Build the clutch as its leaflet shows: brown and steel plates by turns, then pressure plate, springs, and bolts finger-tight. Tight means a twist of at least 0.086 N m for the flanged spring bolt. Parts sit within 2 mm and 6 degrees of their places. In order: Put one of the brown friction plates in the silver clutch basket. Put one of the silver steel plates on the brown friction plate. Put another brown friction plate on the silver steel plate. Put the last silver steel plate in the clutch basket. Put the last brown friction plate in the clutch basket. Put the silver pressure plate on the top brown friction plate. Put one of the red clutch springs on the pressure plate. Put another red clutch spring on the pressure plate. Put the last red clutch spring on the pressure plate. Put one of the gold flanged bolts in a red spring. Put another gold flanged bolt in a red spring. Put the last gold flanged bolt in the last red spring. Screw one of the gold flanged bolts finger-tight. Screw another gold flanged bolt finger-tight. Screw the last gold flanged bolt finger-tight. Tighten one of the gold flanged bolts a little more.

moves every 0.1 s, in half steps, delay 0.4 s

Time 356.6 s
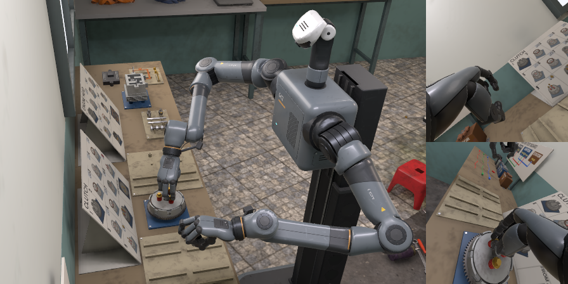C534 R472763565499600495471495404004t516537623i524554625m506559625r487542557e503697675 L490737485435576496576565504013t517474608i526433610m506456575r487460567e628723480

R502502498502562498500
R502502500502554498500
R502502500500552498500e496526455
R500502500500554498500
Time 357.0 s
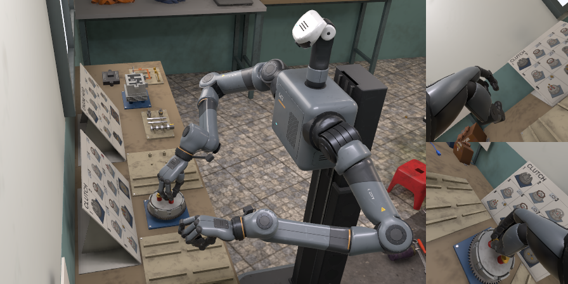C534 R472763565496600496426494433004t516537622i524554625m506559625r486542556e507712673 L490736485435576496576565504013t517474608i526433610m506456575r487460567e628723480

R500502500502554498500
R500502500502552498500
R500502500500552498500
R500502502500544498500
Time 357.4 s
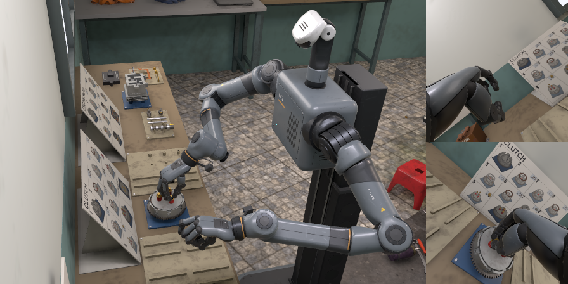C534 R472763564494600498403494475004t516537623i524554625m506559625r486542556e508720664 L490737485435576496576565504013t517474608i526433610m506456575r487460567e628723480

R502502502500522498500e498506478
R504502504500506498500
hold
hold
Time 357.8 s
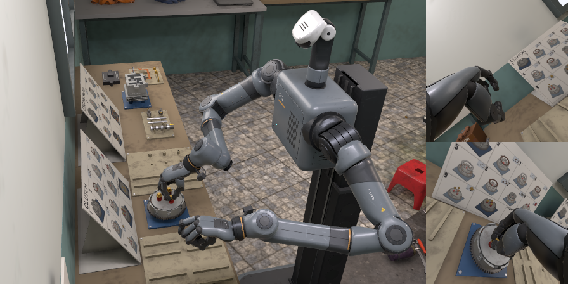C534 R472763564494600500401494509004t516537623i524554625m506560625r486542556e508727652 L490737485435576496576565504013t517474608i526433610m506456575r487460567e628723480

R502498502500500500500
hold
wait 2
R502500502500500500500
hold
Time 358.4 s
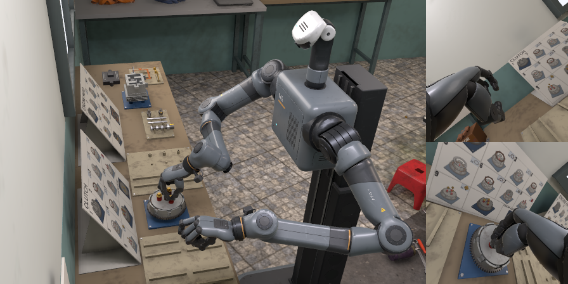C534 R471763564494600501402494518001t519539622i524553624m506559625r486542556e507727649 L490737485435576496576565504013t517474608i526433610m506456575r487460567e628723480

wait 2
R502500504t501522490i499487494m500485493
R504500504498498498500t500515494i499493497m500490495r500500502
R503498506t499500499i501505499m500500498r500498506
R503494506500496498500t498490501i501511500m500506499r500499507
R501482506500486498500t498488502i501513501m500506500
R502474504500470500500t498488502i501512501m500505500r500499505
R500482504500440500500t499495501i500505501
